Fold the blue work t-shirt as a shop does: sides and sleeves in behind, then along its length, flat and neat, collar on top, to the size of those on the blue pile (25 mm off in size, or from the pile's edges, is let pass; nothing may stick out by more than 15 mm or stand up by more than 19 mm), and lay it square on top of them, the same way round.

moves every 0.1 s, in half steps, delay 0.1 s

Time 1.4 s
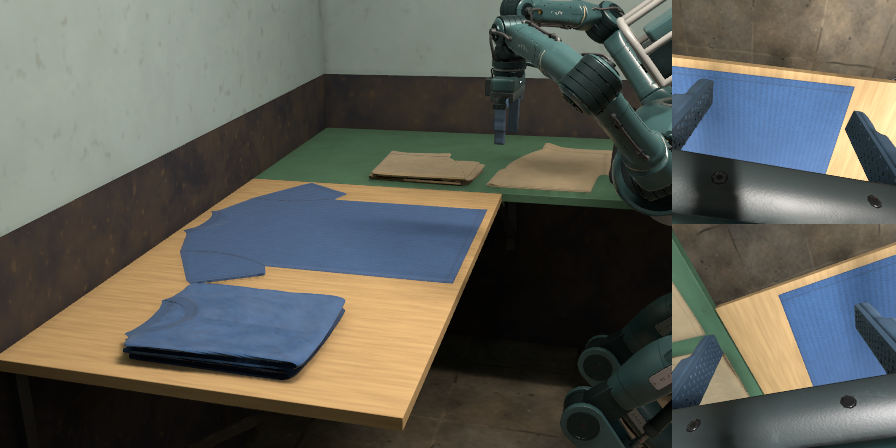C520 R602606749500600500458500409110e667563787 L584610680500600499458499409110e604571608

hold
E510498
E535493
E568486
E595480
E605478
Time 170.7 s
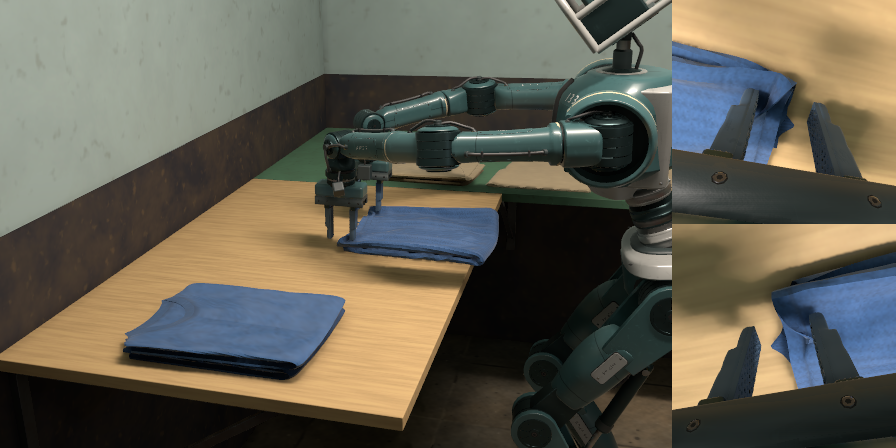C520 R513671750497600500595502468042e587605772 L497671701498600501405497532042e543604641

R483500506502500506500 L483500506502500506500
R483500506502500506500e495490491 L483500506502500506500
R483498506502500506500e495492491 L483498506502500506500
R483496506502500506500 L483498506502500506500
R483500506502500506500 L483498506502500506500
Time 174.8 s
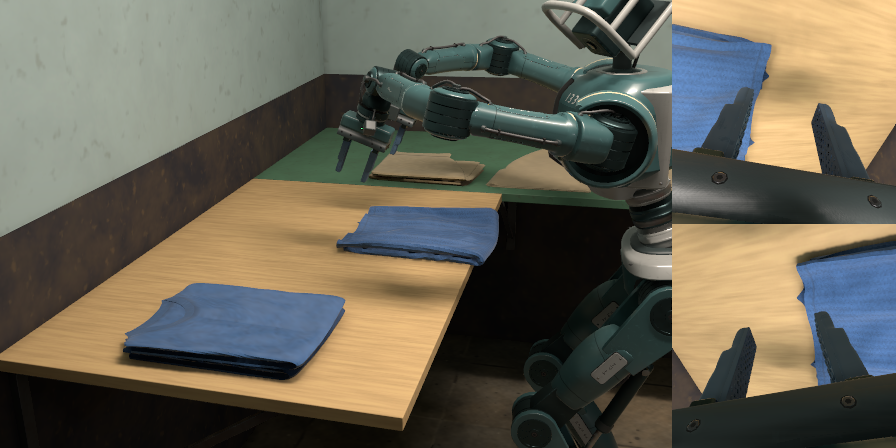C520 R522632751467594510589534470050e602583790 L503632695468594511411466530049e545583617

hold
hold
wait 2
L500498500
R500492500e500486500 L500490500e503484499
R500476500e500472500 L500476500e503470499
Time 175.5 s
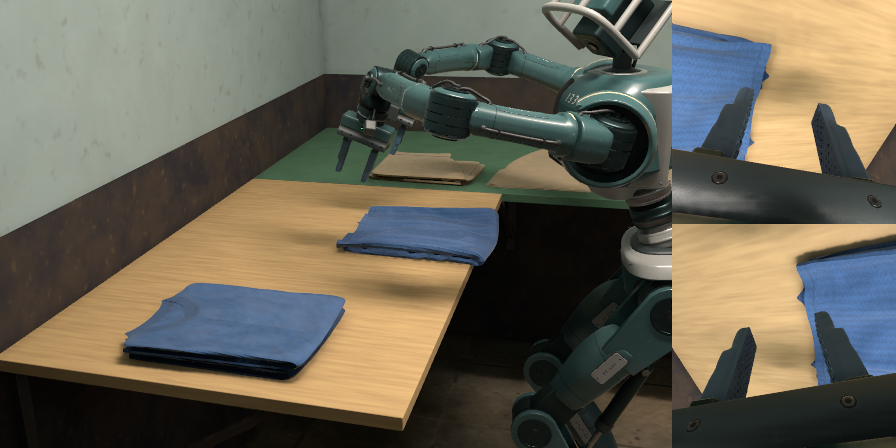C520 R522632751468594510589534470050e602582790 L503632695468594511411466530049e545582617

R501460498e500460500 L500462500e500460500
R502452501e500454500 L500454500e500454500
R500444500e501450498 L500444500e502450501
R500452500e501456498 L500452500e500456500
R500458500e500460500 L500458500e500460500
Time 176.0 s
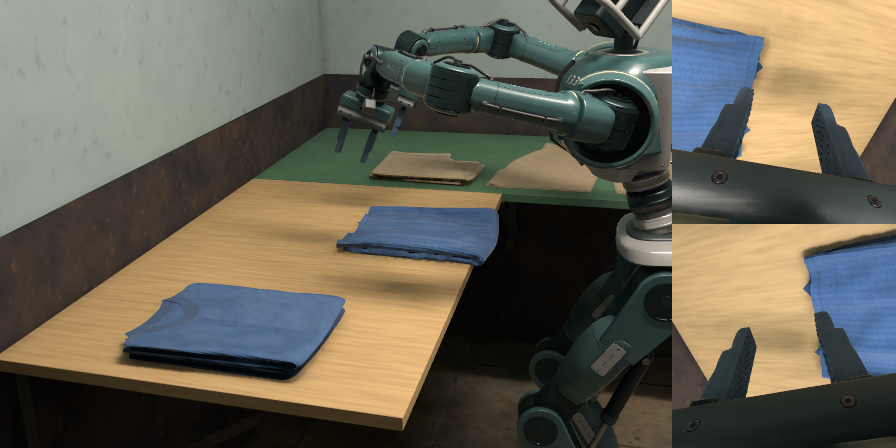C520 R522619751467594510589534470050e602570790 L503619695468594511411466530049e546570618

R500462500e500460500 L500462500e500460500
R500460500e500460500 L500460500e500460500
R500462500e500460500 L502460501e500460500
R500462500e500460500 L500462500e500460500
R500464500e500462500 L500464500e500462500
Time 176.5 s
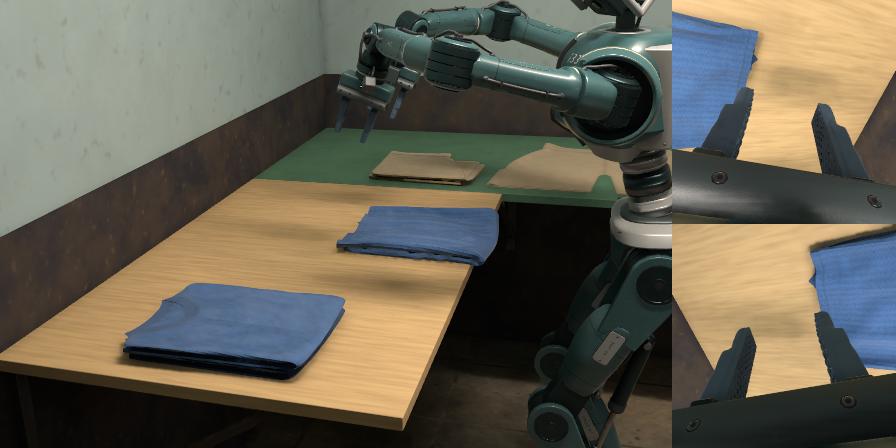C520 R522608751467594510589534470050e602559790 L503608695468594511411466530049e546559618

R500470500e499466502 L500470500e498466499
R500484500e499476502 L500484500e498478499
hold
hold
hold
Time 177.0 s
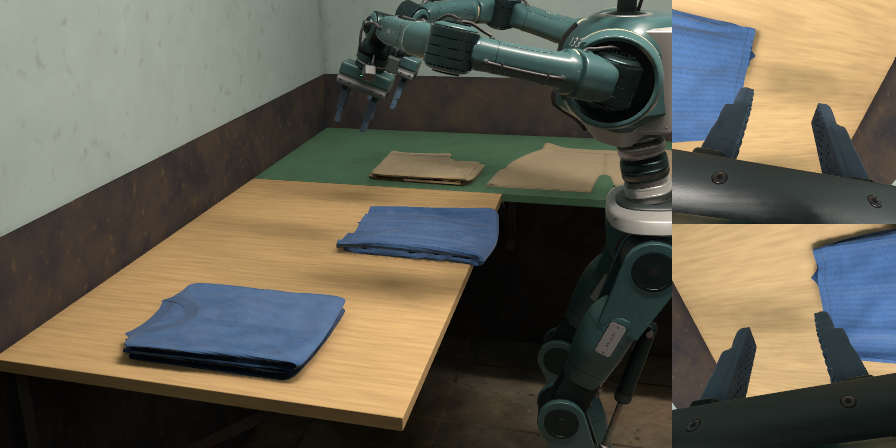C520 R522605751468594510589534470050e602554790 L503605695468594511411466530049e545554617

hold
hold
B499501497
B497503492
B494506484
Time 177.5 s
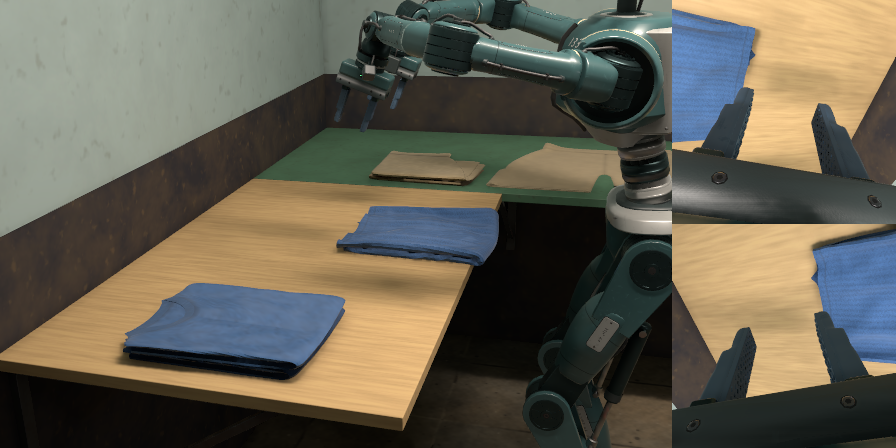C520 R523604752468594511589534469050e603554790 L503605696468594511411466531049e545554618

B491510475
B489513467
B486516460
B484518454
B482521447
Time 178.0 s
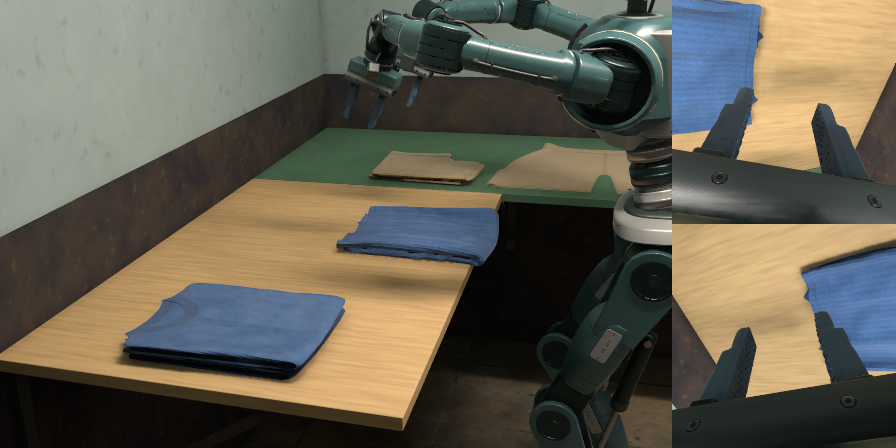C520 R535604757469594514585534459050e616554787 L509605705469594515415466541049e542554621

B481523441
B479526435
B478528430
B476529426
B475531423
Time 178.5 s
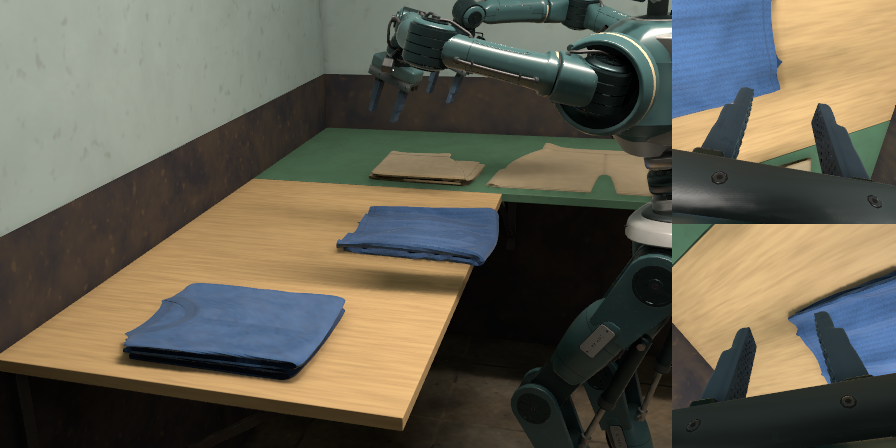C520 R566604766474594522571534438050e654554772 L527604722474594522429466562049e537554634

B474532420
B474533418
B474533417
B473534416
B473534416
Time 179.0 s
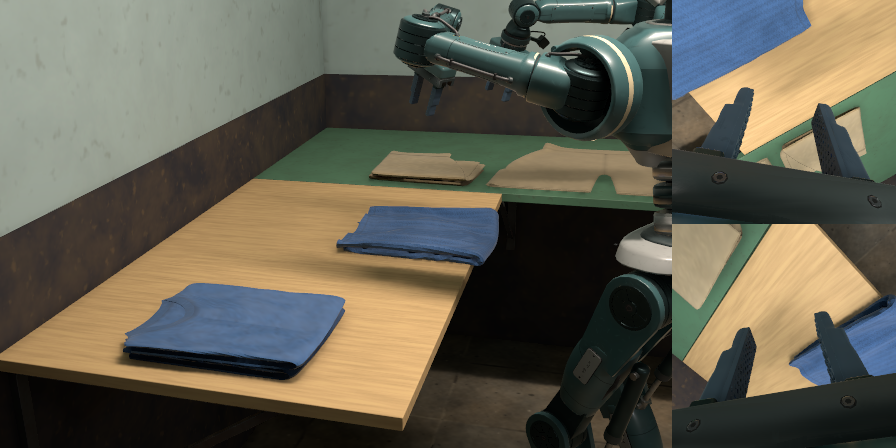C520 R602604766482594529549534420050e689554745 L552604736482594529451466580049e535554649

B473533417
B474532419
B475532421
B476531425
B477528429
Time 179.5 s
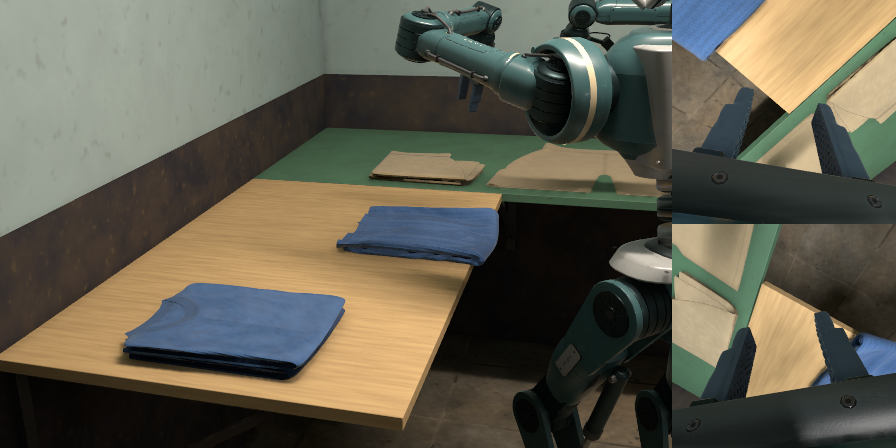C520 R636604755491594533523534409050e713554709 L579604741492594533477466591049e537554663

B479526433
B480524438
B482522444
B483519451
B486517458
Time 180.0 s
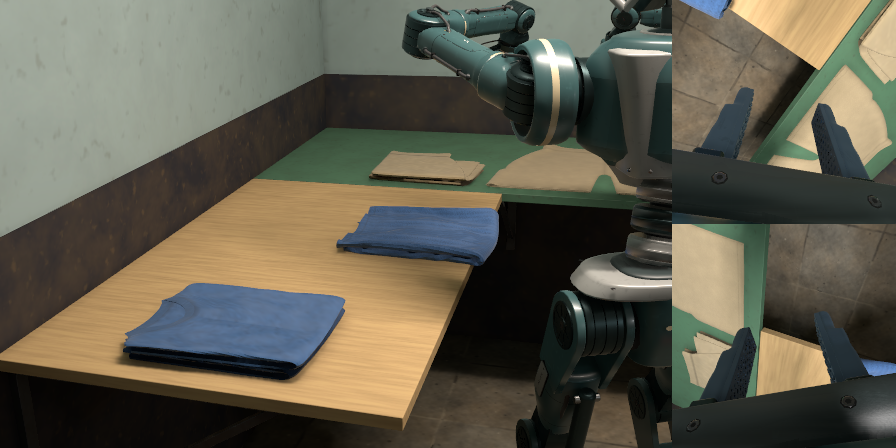C520 R657604741498594534503534406050e722554683 L599604739499594534496466594049e540554672

B488514465
B491511472
B493507480
B496504488
hold
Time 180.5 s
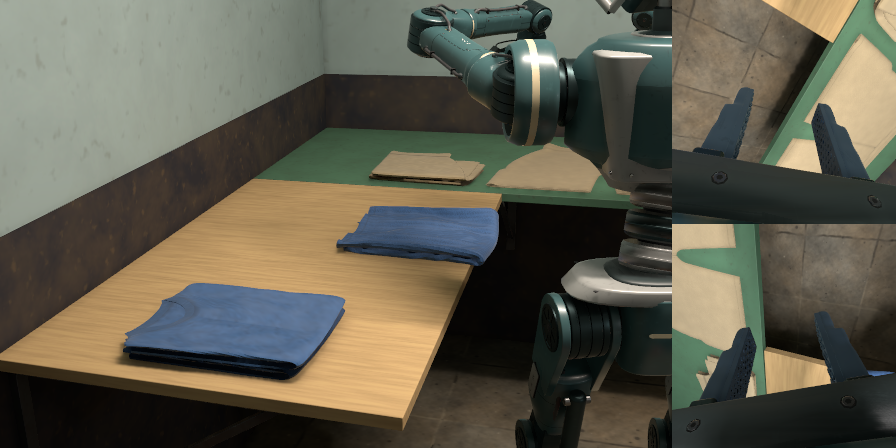C520 R667604733502594534493534406050e725554666 L608604737503594534507466594049e543554677

hold
hold
R498504496499502502500 L501502498502498501500
R494508491498504503500 L499504497
R492512487497504505500 L501506496503496502500
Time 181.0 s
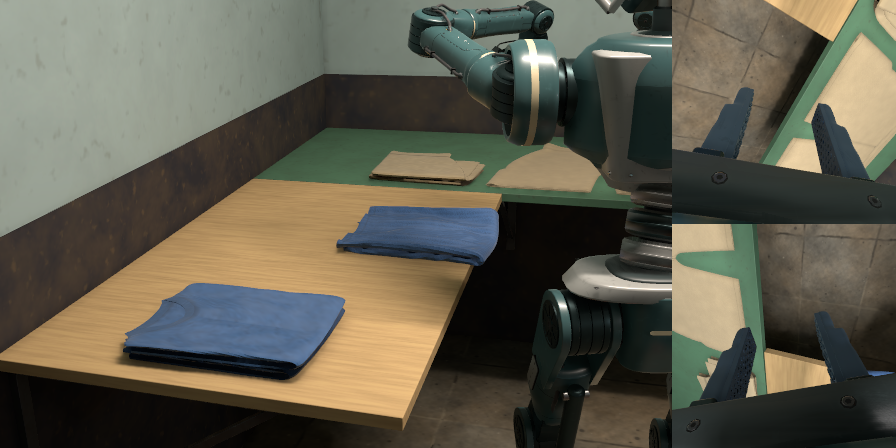C520 R667605732501594533491533406050e725555665 L609605737502594535506465593049e544554677

R490516486496506507500 L501508496503494502500
R490520483494508508500 L502508497505494503500
R487522479493508510503 L501510496505492503503
R484524477492510512500 L502512494505490503500
R481526475491512513500 L500514493507490504500
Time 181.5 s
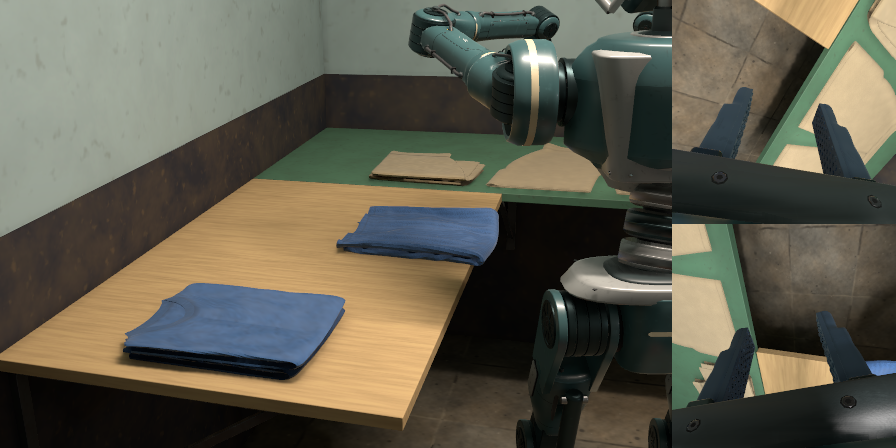C520 R664610727497596529483528405053e726557665 L609607736497592538502462592052e544554677

R479530471490512515500 L501518491508488506500
R475534469490514515500 L501520491508488506500
R472536467489516517500 L501520491508486506500
R470538465488516518503 L500522490510484507500
R469538464488516518500 L500524490510484507503
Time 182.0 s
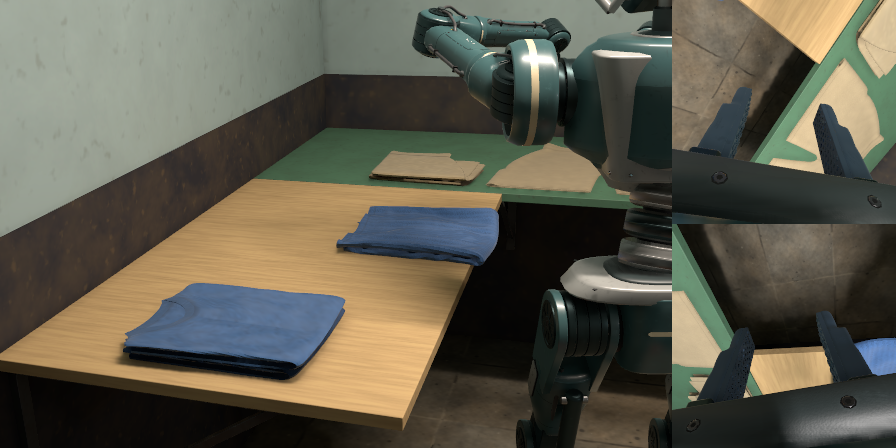C520 R657618719486597521468515407053e728562665 L609612734488589544493455589052e546554678

R469538464488516518500e506522499 L500524490510486507500
R468536466488516521500e507518497 L500524490509486508500
R468536466488516521500e507524497 L500524490510484507500
R468536466488518518500 L500526490510484507500
R466534468488518518503 L500526490510486507500
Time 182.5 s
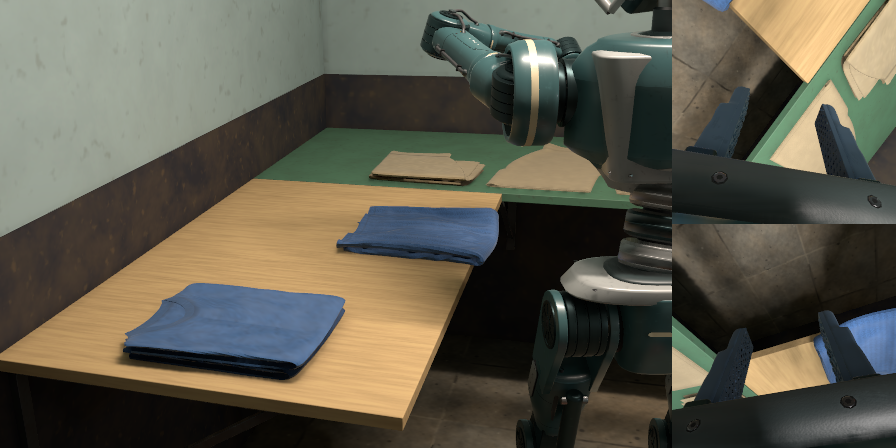C520 R648629709471595513450496413056e730570664 L609619731475582550483445582055e552556680

R464534468487516520500 L497526491510484507500e526504508
R465534469487516520500 L497526491510484507503
R465534469488516518500 L496526492510484507500
R465534469488516518500 L497528491510486507504
R464532471488516518500 L494528491509486508500
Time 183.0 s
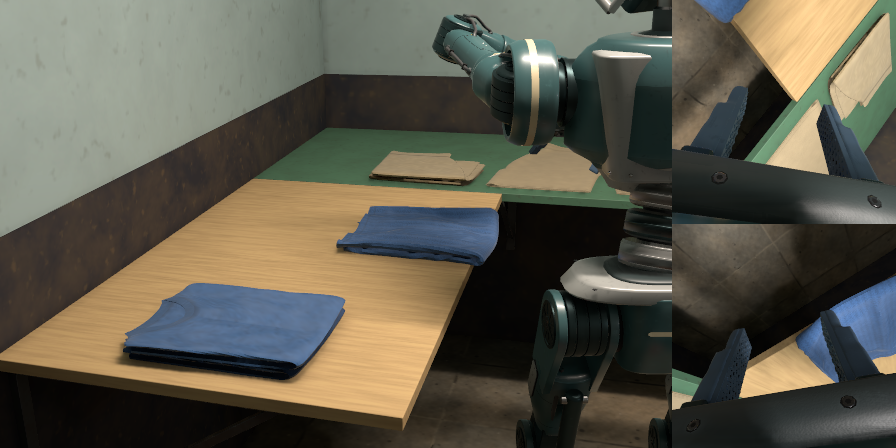C520 R638639700456590507440477423059e731579664 L608627728462576554476436573060e559559683

R464532471488518518500 L494528491510484507500
R463530473489518519500 L494530491510484507500
R463530473488516521500 L494530491510484507500
R463530473487516520500 L496530492510484507500
R460530473488516518500 L494530491510486507500
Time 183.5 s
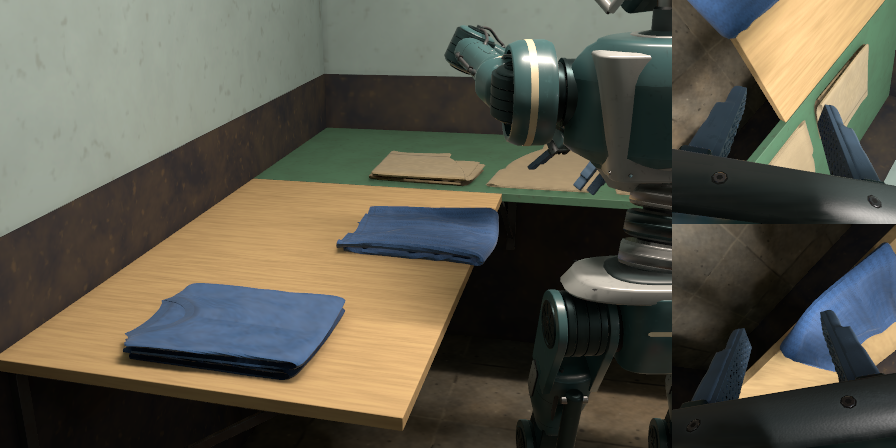C520 R628647693442581505435457438059e730589662 L606634726450568554470428563060e566565684

R459530472488516518500 L494532491510486507500
R459528472488518518500 L494532491510484507500
R457528474488518518500e489536495 L494534491510484507500
R456528475488516521500e485538494 L494534491510484507500
R457528478488516521500 L494534491510486507500
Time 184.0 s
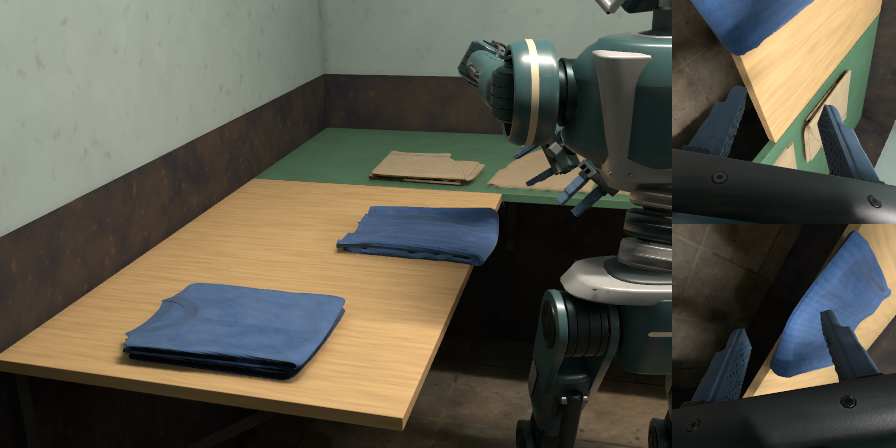C520 R618654686431572507434441452059e728597661 L605642724439560552467421552060e572572685

R457528478488518518500 L494534491510486507500
R456526480488518518500 L494534491509484508500
R456524482488516518500 L494536491509484508500e535532495
R458526484488516518500 L496536492510486507500
R458526484489518519500 L496536492510486507500
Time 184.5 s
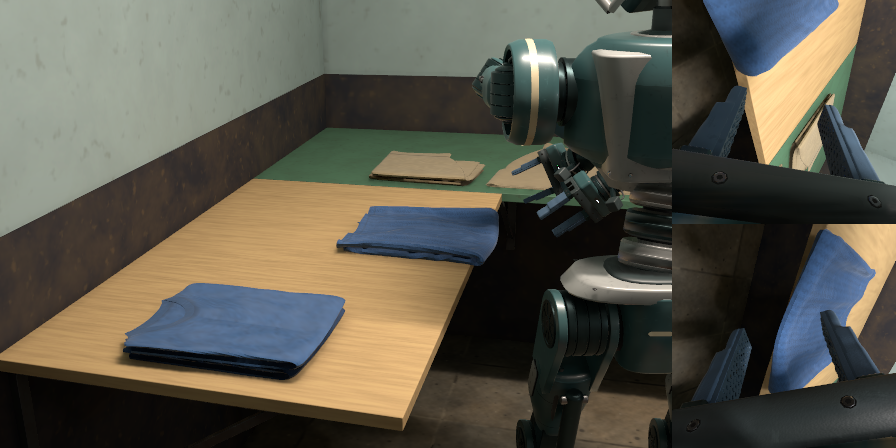C520 R605662680420558511441424472059e721614656 L603653721427550547466414538060e581583684

R457526485489518519500 L494536491510484507500
R457524488488516518500 L496536492510484507500
R456520490488516518500 L496538495511486505500
R452514489490516518500 L499538494513484506500
R449510490492514516500 L496534495514480507500
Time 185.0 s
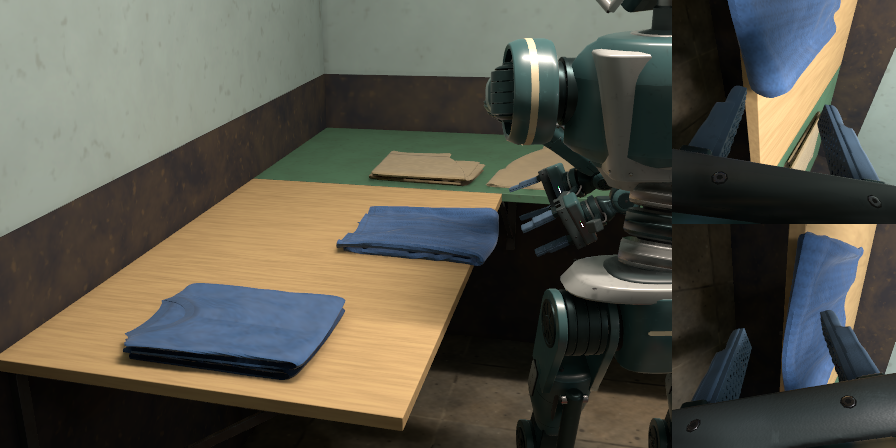C520 R596669678413546518452413491059e716627647 L601661720421544543467410530060e585591682

R456512497492512512500 L491532496513478509500
R470518499493512510500 L483530500512482508500
R471516500493512510500 L483526500510486507500
R474514499493512510500 L483524500507490504500
R477512499493510510500 L484522502505492503500
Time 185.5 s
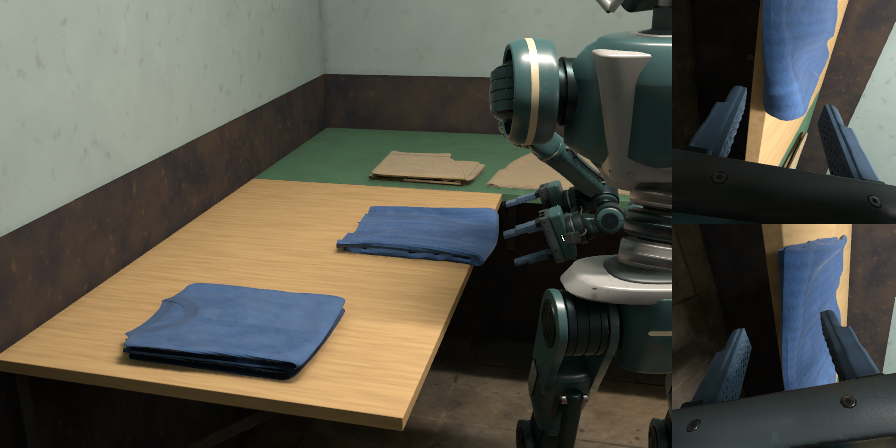C520 R585672676410536526464407504059e704639636 L598670719412534534469406515060e593603676

R481510499494508508500 L486518503505492503500
R483508500496506507500 L489514502505494503500
R487506501496506507500 L492512502503496502500
R490504500497504505500 L494510501502496501500
L497506501502498501500
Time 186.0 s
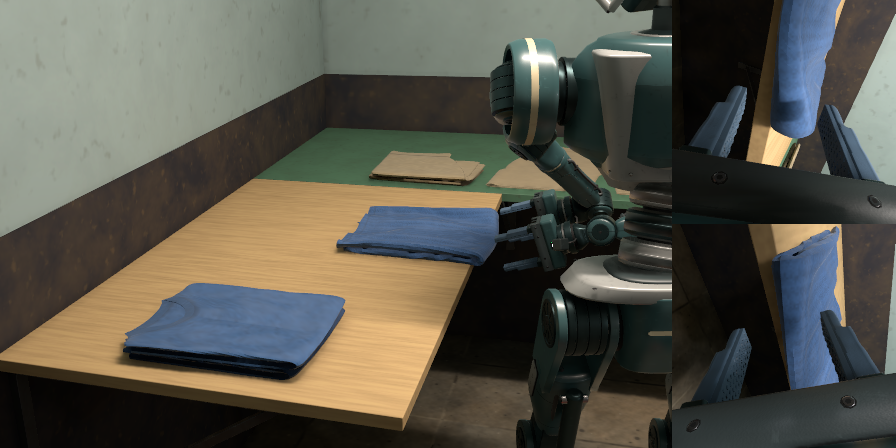C520 R581674676410532530470405510059e700642632 L595674720410531530470405510060e595608673

hold
hold
hold
R498500499 L499500502
R494500498 L497500505
R492500497500500500503 L496500507
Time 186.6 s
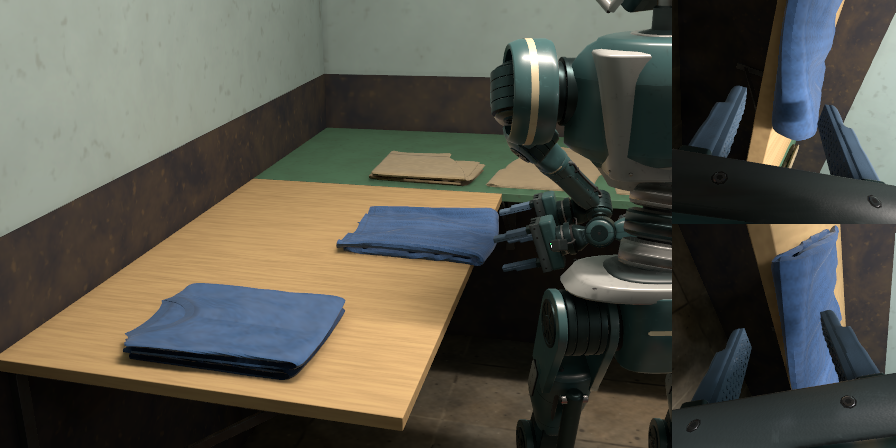C520 R580674676410531530470405510059e699642631 L595675720410531530471405510060e596609672

R491500496 L494500508
R489500498 L493500507
R489500498502502501500 L492502509500500500503
R489500498 L493502510
R488498497 L494500508
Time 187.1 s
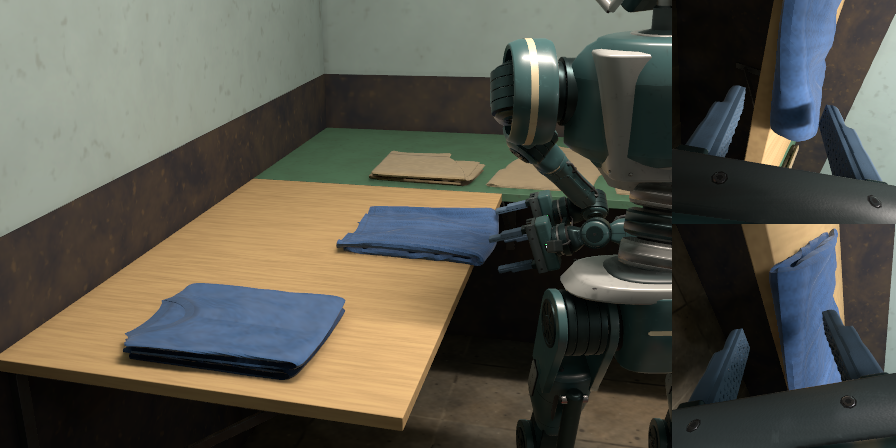C520 R577674675410531531471405509062e696644629 L593675723410531530471405510063e596609672

R488498499500500500503 L493500507
R488500499 L490500508
R488500499 L490500508
R488500499 L490500508
R489500502 L491500506
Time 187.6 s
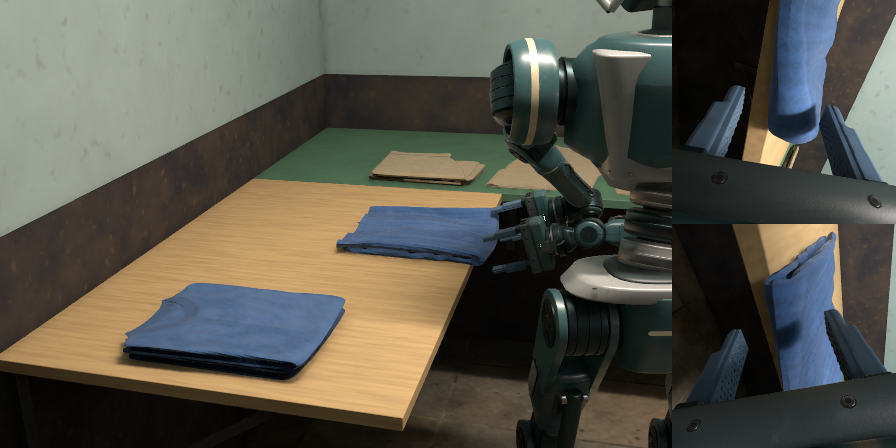C520 R574674675410531531471405509065e693644629 L591675724410531530471405510063e595609672

R489500502 L489500505
R489498502 L489500505
R489498502 L489500505
R489500502 L489498505
R489500502 L489498505
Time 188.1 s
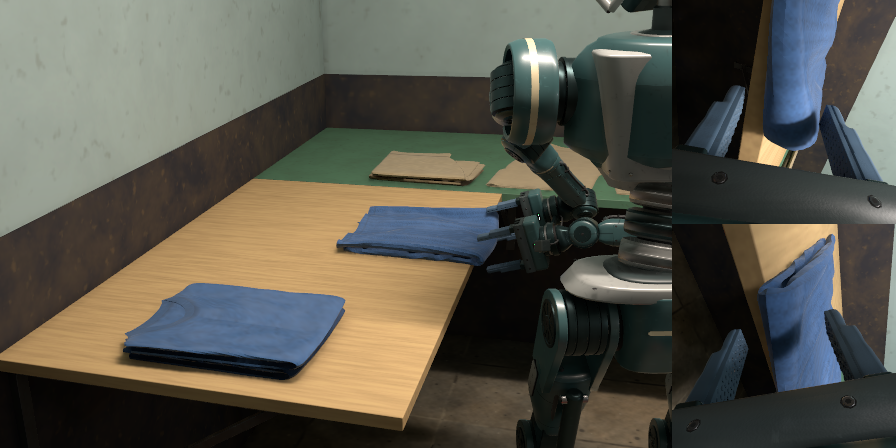C520 R571674675410531531471405509065e690644629 L588675726410531530471405510063e593609673

R489500502 L489500505
R488500504 L489500505
R488500504 L489500505
R489500502 L489500505
R492500502 L491498503
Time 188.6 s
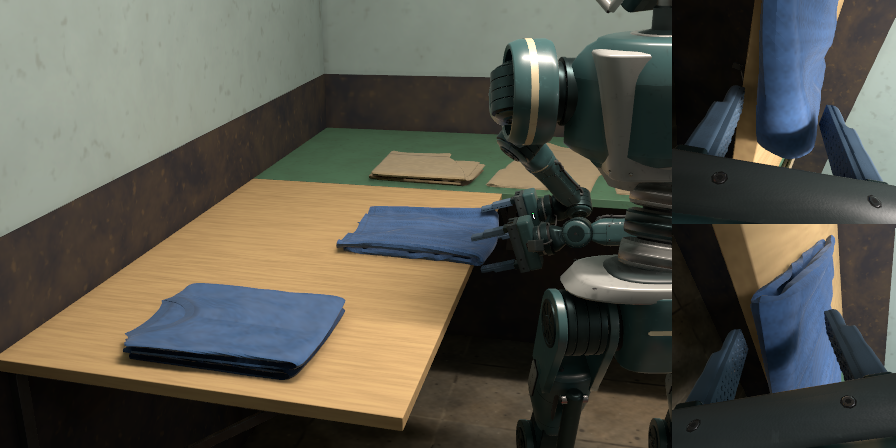C520 R568674676410531531471405509065e687644630 L585675727410531530471405510063e591609674

R493500503 L493498503
R496500502 L496500502
R497500501
hold
hold
R500498500500500500496 L500498500498502499497
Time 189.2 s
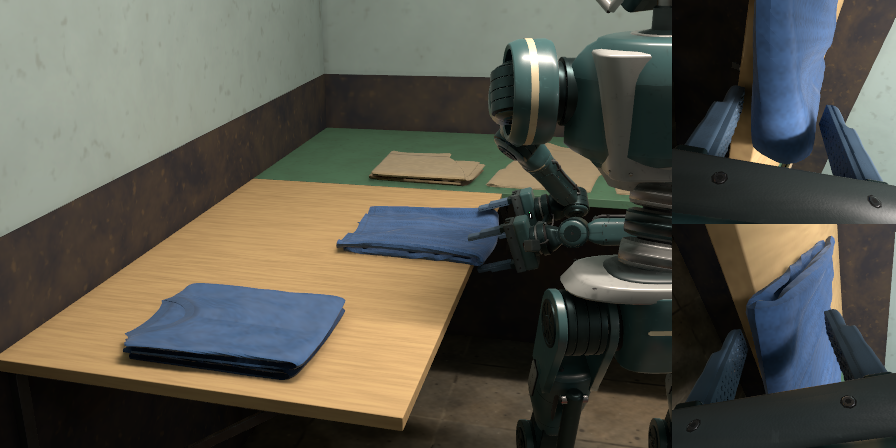C520 R567674676410531531471405509065e685644631 L584675728410531530471405510063e590608674

R500496500500500500492
R501492498 L500494500500500500496
R503490499500500500496 L501492498500500500493
R502490501 L501488498
R500490500500500500497 L500488500500500500494
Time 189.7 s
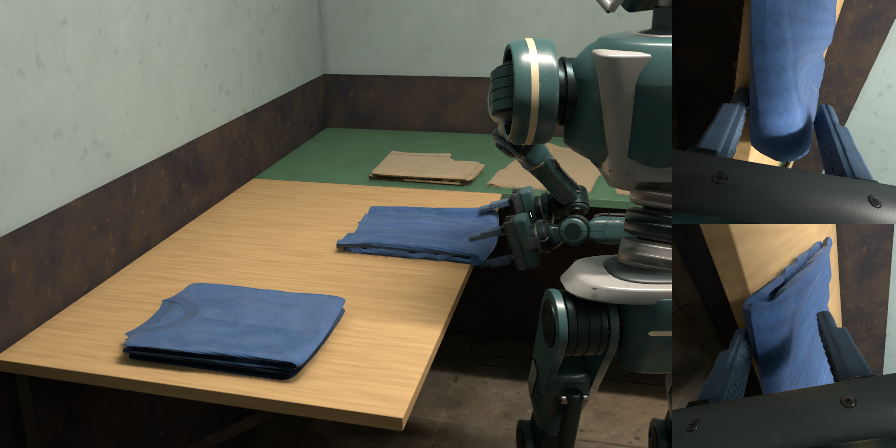C520 R567672676410531531471405509053e686644630 L584674727410531531471405510053e589607675

R500488500 L502488501500500500496
R500490500500500500496 L502488501500500500497
R500492500 L501492498
hold
R497498501
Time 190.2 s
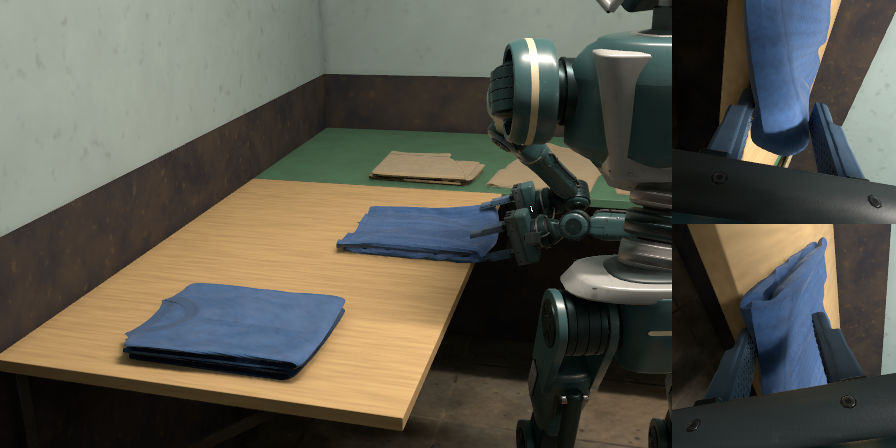C520 R567670676410531531471405509046e686644629 L584671727410532531470405511044e587604677

R496500502 L499500502502500501497
R494500501 L496500502
R494500501500500500497 L493502503
R493502503 L493502503
R495502504500500500494 L494502501500500500492
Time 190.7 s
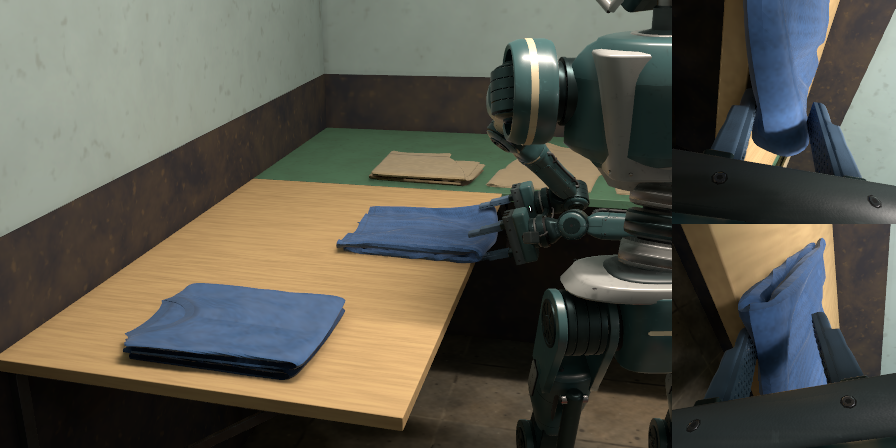C520 R566670677410531531471405510043e684644630 L583671728410531531471405510041e586604677

R497504501 L497504501
R498504499500500500495 L497506501498500499497
R500506500 L500506500
R500506500499500502490 L501506498500498500493
R503506499500500500490 L503506499
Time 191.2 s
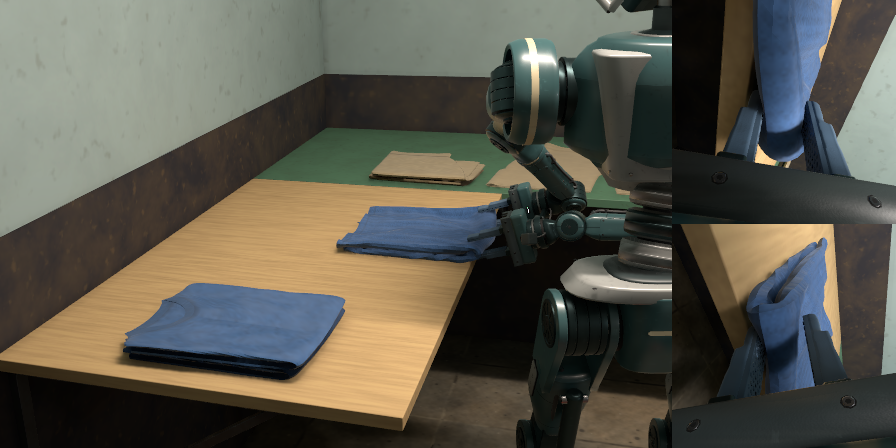C520 R565671677410531531471405509032e684644630 L583672728410531531470405511030e586605677

R503506499498500499497 L503506499500500500496
R501506498 L501506498
R501506498500500500493 L500506500500500500493
R503506499 L502504501
R503506499500500500496 L503504499500500500496
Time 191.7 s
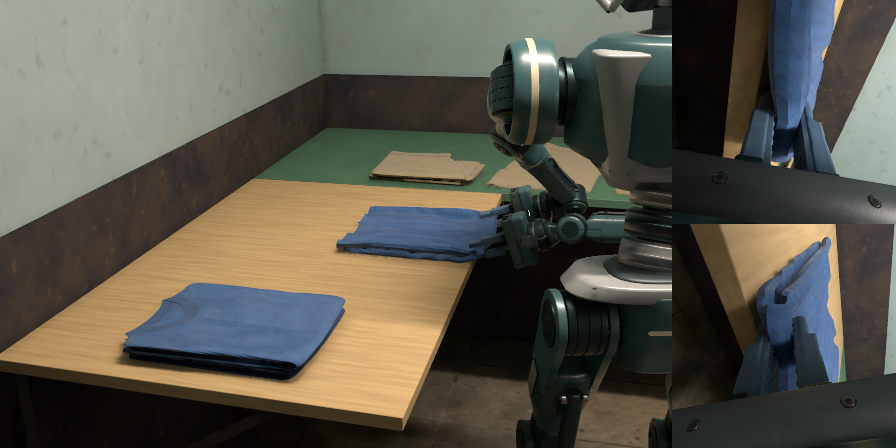C520 R566672677410531530471405510014e684644630 L583673728410531530470405510013e588607676

R502506501 L503506499
R500506500 L501506498
L501504498
L500502500
R500500500500500500496 L500502500500500500496
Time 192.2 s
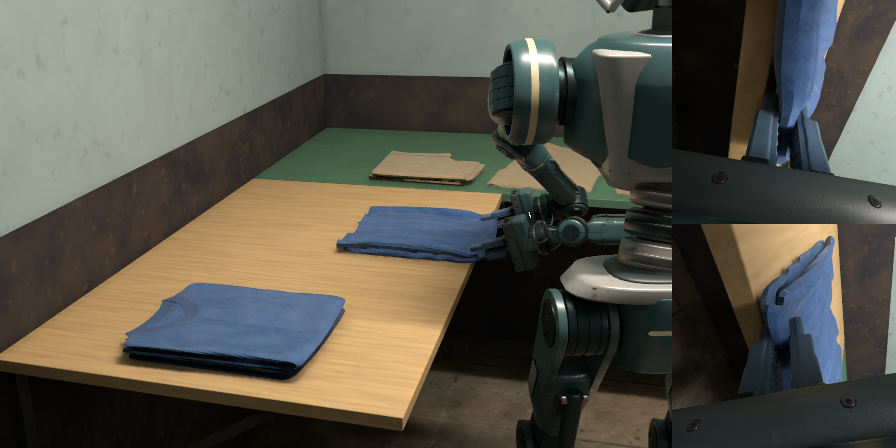C520 R566674677410531531471405510011e685644631 L584674728410531530470405510010e589608675

hold
hold
hold
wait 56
R500496500499498497500 L500496500
R501492498 L500490500499500497500
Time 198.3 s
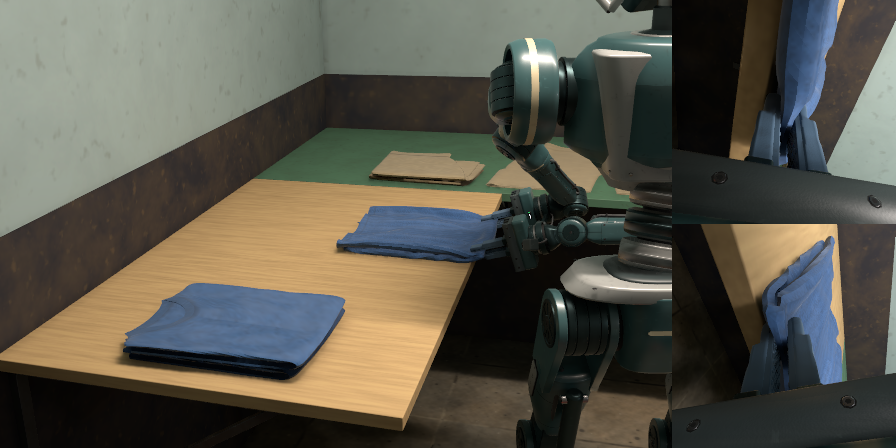C520 R566673677410532530470405510008e685643631 L584674728410531530470405510007e589608675

R500486500499500494500 L500486500499500494500
R500484500497500493500e499504497 L500484500497500493500
R500480500497500493500 L499480502497500493500
R502478501497500491500 L500476500497500491500
R501472498497500491500 L500470500496498488500
